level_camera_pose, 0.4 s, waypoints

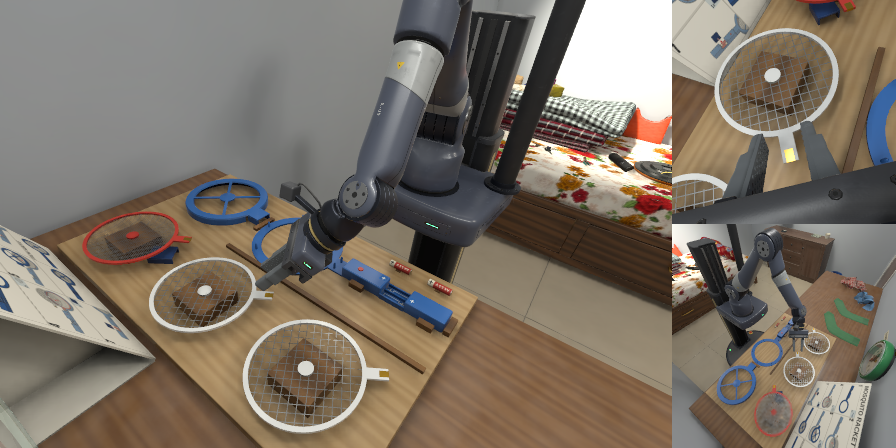R -92 429 456, -70 71 3, 4 0 100, 34. Camera 528, 4 57 82, 100 -6 0
R477607364430571503504500600034

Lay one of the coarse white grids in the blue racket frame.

R473616363430571503505501600034
